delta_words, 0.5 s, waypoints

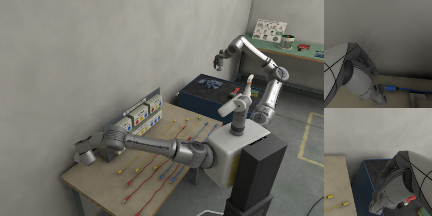R 391 709 1600, -17 99 -4, -26 0 97, 9, tips 17 32 122, 18 69 124, 6 47 80, -10 43 72. L -481 1122 1143, 15 79 60, 97 0 -24, 10, tips 17 -32 123, 18 -70 123, 7 -47 80, -10 -43 72. Base. Camera 1171, 0 54 84, 100 -1 0

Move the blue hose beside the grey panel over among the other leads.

R left 1 close 1t500500500i500500500m500500500r500500500 L right 9 down 38 away 34 open 1t500500500i500500500m500499499r500500500 B500500500
